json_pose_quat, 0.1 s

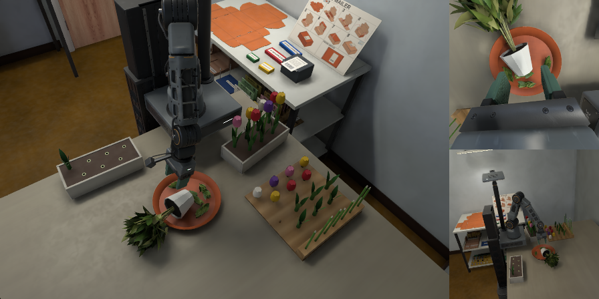R 335 -210 171, 1 -26 -97, -100 -2 0, 58. Base. Camera 895 -476 1058, -49 41 -77, 59 81 5
{"arm": {"position": [0.335, -0.210, 0.171], "rotation": [0.091, 0.707, -0.695, 0.093], "gripper": 0.058}, "base": [0.000, 0.000, 0.000]}

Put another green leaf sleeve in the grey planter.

{"arm": {"position": [0.380, -0.173, 0.166], "rotation": [0.088, 0.731, -0.670, 0.097]}}
